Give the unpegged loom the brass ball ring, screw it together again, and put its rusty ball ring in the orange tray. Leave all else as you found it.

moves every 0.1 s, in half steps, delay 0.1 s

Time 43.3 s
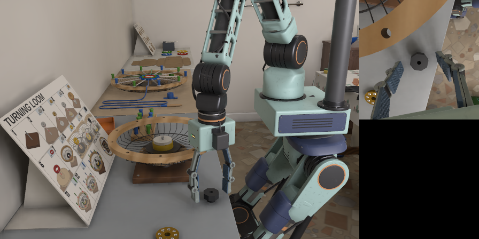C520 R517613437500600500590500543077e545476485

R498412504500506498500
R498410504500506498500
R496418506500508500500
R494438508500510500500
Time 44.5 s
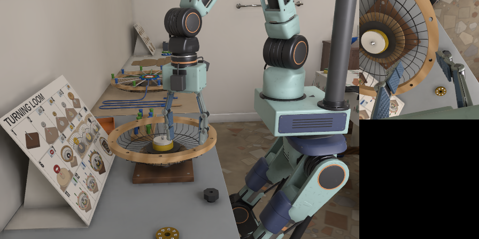C520 R501585460500600499588499453077e555462504

R444502580502592500500
R450508569500582500500
R460518559500568500500e486508492
R471536545502550500500e480514485
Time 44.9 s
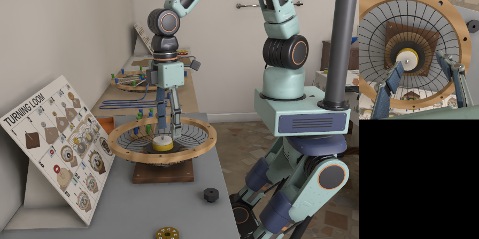C520 R489586476501600499540499409077e553463506

R481550527502532502500
R490550514500516502500
R498536504500504500500
R500520500
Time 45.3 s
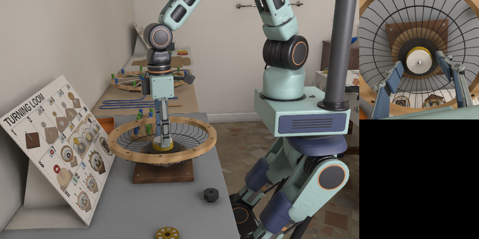C520 R486596481500600499520499402077e547466503

hold
R500500500
hold
R500500500500500500472
hold
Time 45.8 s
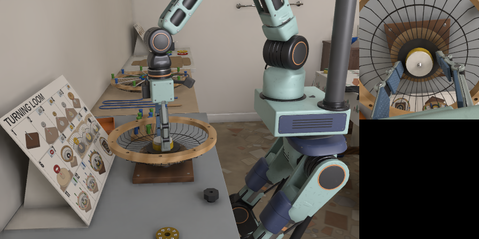C520 R486598481500600500520500402076e546467502

hold
hold
hold
hold
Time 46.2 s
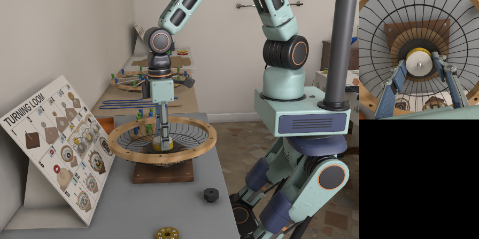C520 R486598481500600500520500402058e546467502

R500498500
R500482500
R500464498
R498450494
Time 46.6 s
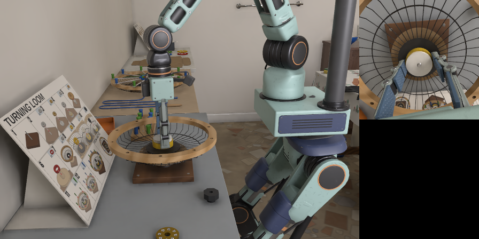C520 R486595481500600500520500402058e547467503

R494444488500498500500
R487456472500496500500
R479474455500494500500
R466490433502490500500
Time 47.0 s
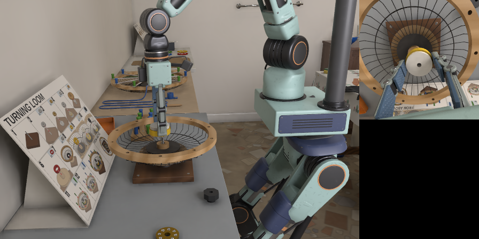C520 R484585477500600500522499402058e551464505

R458498417500486500500
R456502411500486500500
R453500407498486502500
R453500405498486502500
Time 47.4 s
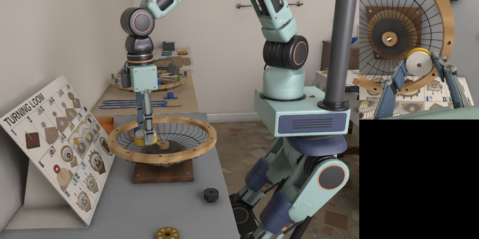C520 R474584459501600501531500405058e543471496

R455500409498486502500
R462502423498488502500
R470502437498490502500
R477508455
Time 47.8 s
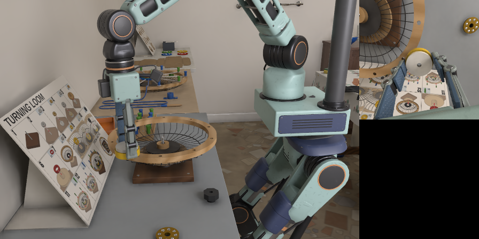C520 R466585441500600500541500409058e535481486

R483520468500496500500
R489544478500496500500
R492566484
R492584486498498502500
